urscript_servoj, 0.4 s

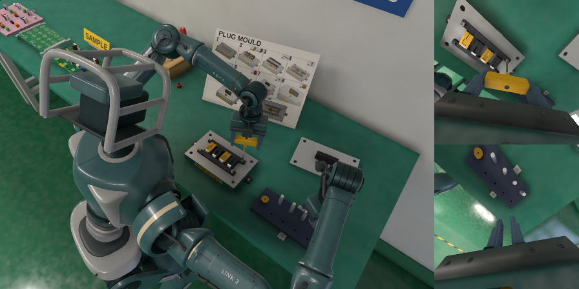R joints 130 76 -108 104 -75 109 -46, 381 -401 183, -1 0 -100, 97 -24 -1, 16. L joints 126 0 -112 84 -47 76 115, 401 -71 150, -5 -3 -100, 69 -72 -1, 75. Torso joints 260. Base. Camera -48 -517 944, 37 49 -79, 82 -57 2
servoj([2.2712, 1.3183, -1.8795, 1.8234, -1.3078, 1.8956, -0.8058]) # right
rq_move(218) # right
servoj([2.2068, 0.0024, -1.9484, 1.4608, -0.8196, 1.3229, 2.0032]) # left
rq_move(80) # left
set_torso([0.260])
set_base([0.000, 0.000, 0.0000])

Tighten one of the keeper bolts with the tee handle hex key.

servoj([2.2685, 1.3145, -1.8809, 1.8166, -1.3080, 1.8939, -0.8095]) # right
servoj([2.1871, 0.0013, -1.9618, 1.4793, -0.8398, 1.2918, 1.9962]) # left
rq_move(102) # left
